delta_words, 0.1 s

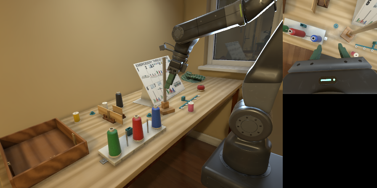R 114 214 730, -34 93 13, 38 1 92, 56. Base. Camera 419, -2 33 94, 100 7 0

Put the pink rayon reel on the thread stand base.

R right 28 down 6 away 24 cw 9 tipright 1 B500500500
